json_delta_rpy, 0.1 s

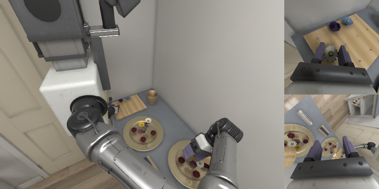R 413 -332 409, -58 2 -82, -81 11 58, 60. L 118 377 55, 39 79 -47, 90 -44 0, 41. Base. Camera 151 -542 975, 17 73 -66, 97 -23 0

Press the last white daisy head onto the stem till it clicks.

{"left": {"position": {"x": 0.0, "y": 0.0, "z": 2.0}, "grip": 0.43}}
